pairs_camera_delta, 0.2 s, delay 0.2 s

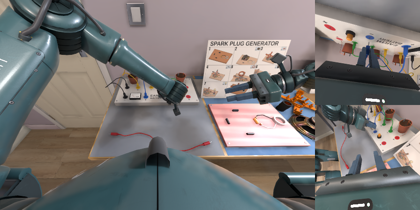R 280 -41 408, -80 20 56, 26 -73 63, 36. L 58 -71 545, 0 -15 99, -100 2 0, 10. Base. Head 0 49. Camera 439, 0 -66 -75

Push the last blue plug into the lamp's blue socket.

R: position x=+0 y=+0 z=+0 | L: position x=+0 y=+1 z=+2 rotation rx=+0.3 ry=+0.0 rz=+0.2 grip=-10
